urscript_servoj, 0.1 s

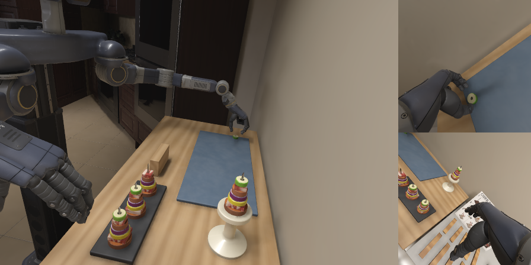R joints 75 82 -42 82 91 -103 -24, 442 -432 273, -1 1 -100, 88 48 0, 96, tips 15 -12 123, 21 106 124, 4 106 125, -13 107 122, -28 104 102. L joints 65 81 -84 53 80 -52 -2, 605 530 60, 0 0 -100, -98 -17 0, 39, tips 15 -19 125, 24 -74 126, 7 -74 126, -10 -40 66, -21 -39 59. Torso joints 578. Base. Camera 717 -625 542, -24 88 -42, 94 32 12
servoj([1.3174, 1.4356, -0.7295, 1.4258, 1.5816, -1.7934, -0.4135]) # right
rq_move(0) # right
set_thumb([0.015, -0.012, 0.123]) # right
set_index([0.021, 0.106, 0.124]) # right
set_middle([0.004, 0.106, 0.125]) # right
set_ring([-0.013, 0.107, 0.122]) # right
set_little([-0.028, 0.104, 0.102]) # right
servoj([1.1259, 1.4102, -1.4695, 0.9332, 1.4039, -0.9076, -0.0299]) # left
rq_move(150) # left
set_thumb([0.015, -0.019, 0.125]) # left
set_index([0.024, -0.074, 0.126]) # left
set_middle([0.007, -0.074, 0.126]) # left
set_ring([-0.010, -0.040, 0.066]) # left
set_little([-0.021, -0.039, 0.059]) # left
set_torso([0.578])
set_base([0.000, 0.000, 0.0000])

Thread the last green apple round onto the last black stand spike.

servoj([1.1241, 1.3791, -1.4740, 0.9230, 1.3875, -0.8835, -0.0390]) # left
rq_move(182) # left
set_thumb([0.015, -0.025, 0.125]) # left
set_index([0.024, -0.067, 0.126]) # left
set_middle([0.006, -0.067, 0.126]) # left
set_ring([-0.010, -0.041, 0.066]) # left
